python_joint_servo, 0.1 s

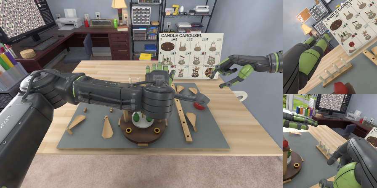R joints 105 77 -93 94 143 -57 -29, 471 -283 239, -2 55 -84, 71 59 37, 18, tips 15 24 124, 15 70 125, 7 43 74, -10 40 66, -21 39 59. L joints 91 9 -84 117 28 -101 90, 470 -76 195, 47 -7 -88, -87 11 -48, 29, tips 55 -104 75, 27 -143 97, 4 -153 102, -18 -145 97, -40 -123 85. Torso joints 423. Base. Head 0 42. Camera 106 -4 499, 74 0 -67, 0 -100 0
right.servo_j([1.827, 1.342, -1.630, 1.638, 2.498, -1.004, -0.512])
right.gripper.move(0.018)
right.move_thumb(0.015, 0.024, 0.124)
right.move_index(0.015, 0.070, 0.125)
right.move_middle(0.007, 0.043, 0.074)
right.move_ring(-0.010, 0.040, 0.066)
right.move_little(-0.021, 0.039, 0.059)
left.servo_j([1.595, 0.159, -1.466, 2.034, 0.488, -1.769, 1.576])
left.gripper.move(0.029)
left.move_thumb(0.055, -0.104, 0.075)
left.move_index(0.027, -0.143, 0.097)
left.move_middle(0.004, -0.153, 0.102)
left.move_ring(-0.018, -0.145, 0.097)
left.move_little(-0.040, -0.123, 0.085)
torso.move(0.423)
base.move(0.000, 0.000, 0.000)
head.move(0.002, 0.730)

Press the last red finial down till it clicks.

right.servo_j([1.829, 1.339, -1.630, 1.635, 2.496, -1.004, -0.509])
right.move_ring(-0.010, 0.040, 0.065)
right.move_little(-0.021, 0.039, 0.060)
left.servo_j([1.611, 0.309, -1.435, 2.148, 0.530, -1.747, 1.547])
left.move_index(0.026, -0.144, 0.097)
left.move_ring(-0.017, -0.145, 0.097)
torso.move(0.422)
